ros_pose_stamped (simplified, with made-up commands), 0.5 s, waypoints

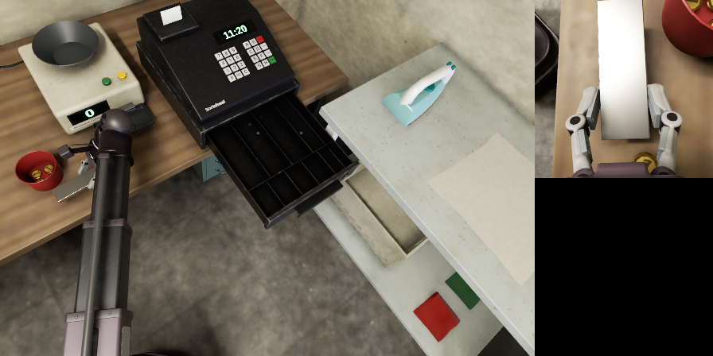R 692 295 838, -49 43 -75, 66 75 0, 39. Camera 361 -128 1716, 45 -5 -89, 16 -98 14
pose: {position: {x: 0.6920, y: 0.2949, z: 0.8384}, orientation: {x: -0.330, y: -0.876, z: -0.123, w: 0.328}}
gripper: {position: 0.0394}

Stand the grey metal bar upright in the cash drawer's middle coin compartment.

pose: {position: {x: 0.6924, y: 0.2947, z: 0.9627}, orientation: {x: -0.330, y: -0.876, z: -0.124, w: 0.330}}
gripper: {position: 0.0296}
